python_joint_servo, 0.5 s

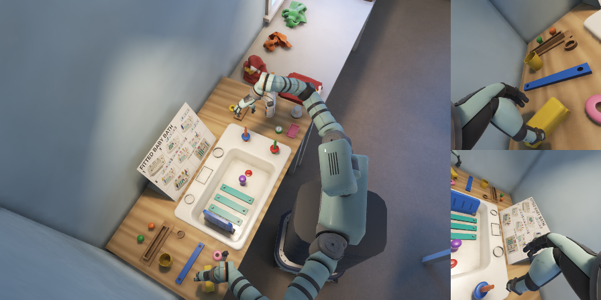R joints 65 75 -12 103 125 -115 54, 497 -306 394, 0 0 -100, 91 42 0, 57, tips 12 5 105, 18 74 106, 3 74 106. L joints 110 90 -124 110 70 -50 96, 518 408 155, 0 0 -100, -94 -35 0, 55, tips 13 -5 105, 18 -72 105, 4 -73 105. Torso joints 231. Base. Camera 299 498 1597, 18 -44 -88, -97 -24 -8
right.servo_j([1.129, 1.305, -0.213, 1.804, 2.182, -2.014, 0.934])
right.gripper.move(0.057)
right.move_thumb(0.012, 0.005, 0.105)
right.move_index(0.018, 0.074, 0.106)
right.move_middle(0.003, 0.074, 0.106)
left.servo_j([1.918, 1.568, -2.160, 1.923, 1.215, -0.879, 1.676])
left.gripper.move(0.055)
left.move_thumb(0.013, -0.005, 0.105)
left.move_index(0.018, -0.072, 0.105)
left.move_middle(0.004, -0.073, 0.105)
torso.move(0.231)
base.move(0.000, 0.000, 0.000)

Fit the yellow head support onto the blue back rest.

right.servo_j([1.128, 1.307, -0.212, 1.805, 2.183, -2.014, 0.934])
right.move_thumb(0.013, 0.005, 0.105)
left.servo_j([1.782, 1.513, -2.139, 1.903, 1.033, -0.822, 1.828])
left.gripper.move(0.040)
left.move_thumb(0.013, -0.013, 0.105)
left.move_index(0.018, -0.064, 0.105)
left.move_middle(0.004, -0.065, 0.105)
base.move(0.000, 0.000, 0.001)
